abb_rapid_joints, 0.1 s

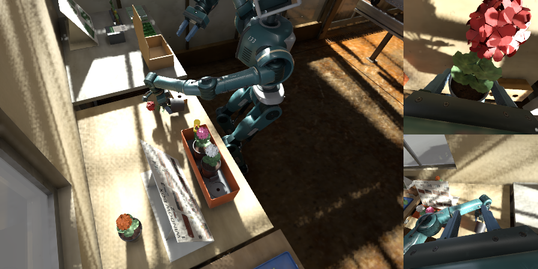R joints 140 24 -105 112 -93 43 62, 446 68 460, 63 55 -55, 66 -75 0, 46. L joints 78 10 -93 42 -82 95 39, 539 117 63, -35 -4 -94, 13 -99 -1, 88. Torso joints 407. Base. Camera 504 1056 1045, -11 -59 -80, -99 11 5
T_ROB_R: MoveAbsJ [140.1,23.7,-105.1,111.6,-92.6,42.8,61.6], vmax, fine, tool0;
T_ROB_R: g_MoveTo 46.4;
T_ROB_L: MoveAbsJ [78.5,10.2,-92.5,41.7,-81.6,94.7,39.0], vmax, fine, tool0;
T_ROB_L: g_MoveTo 87.9;
Set_torso [407.1];
Set_base [0.0,0.0,0.0];

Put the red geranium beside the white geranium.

T_ROB_R: MoveAbsJ [140.2,23.6,-105.1,111.6,-92.6,42.8,61.7], vmax, fine, tool0;
T_ROB_L: MoveAbsJ [82.0,17.2,-91.1,53.6,-80.9,95.6,43.4], vmax, fine, tool0;
T_ROB_L: g_MoveTo 77.9;
Set_base [-0.1,0.0,0.0];
